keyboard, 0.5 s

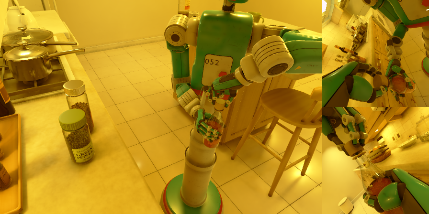R 168 381 430, 80 3 -60, -60 -6 -80, 26, tips 11 15 81, 13 57 84, 2 44 83, -8 49 80, -18 60 72. L 153 301 439, 0 100 1, 85 0 -53, 18, tips 10 -16 82, 16 -43 83, 5 -44 83, -6 -28 37, -15 -28 34. Camera 463, 1 59 81, 100 -2 0

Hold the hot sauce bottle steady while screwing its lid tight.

R> a1 x15 ring 0 -3 0 L> a1 e37 x15
